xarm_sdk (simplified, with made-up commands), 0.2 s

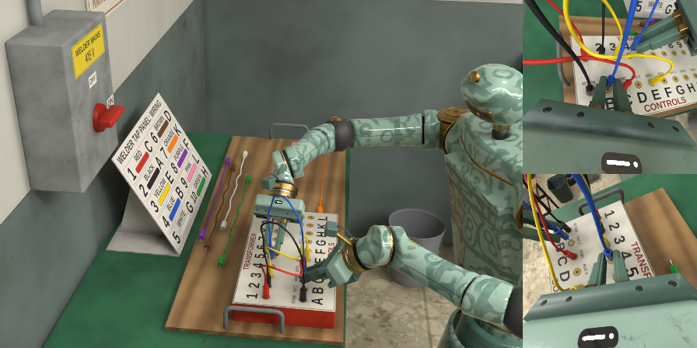R 679 30 105, 31 65 -69, 90 -44 -1, 14. L 624 142 108, 61 -49 -62, -62 -79 1, 14. Base. Camera 960 1267 993, -18 -86 -48, -98 20 1
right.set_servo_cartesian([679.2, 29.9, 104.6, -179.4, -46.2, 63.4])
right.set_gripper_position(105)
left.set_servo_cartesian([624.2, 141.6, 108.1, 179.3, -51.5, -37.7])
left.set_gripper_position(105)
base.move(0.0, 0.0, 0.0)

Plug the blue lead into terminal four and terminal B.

right.set_servo_cartesian([676.8, 29.3, 97.8, -179.6, -46.2, 63.4])
right.set_gripper_position(0)
left.set_servo_cartesian([620.8, 141.0, 102.3, 179.4, -51.5, -37.8])
left.set_gripper_position(0)
base.move(0.0, 0.2, 0.0)
